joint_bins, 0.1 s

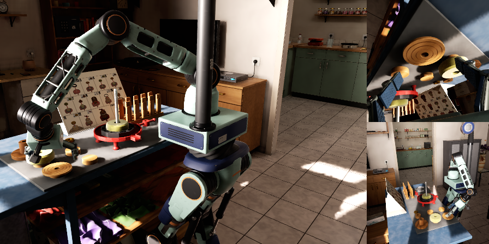R joints -63 58 17 81 -55 73 -36, 334 447 879, 51 -39 -76, 61 79 0, 121. Torso joints 382. Base. Camera -650 911 1363, 61 -72 -33, -76 -65 1

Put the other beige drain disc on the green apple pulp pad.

127 132 127 127 127 126 130 223 128 128 128 128
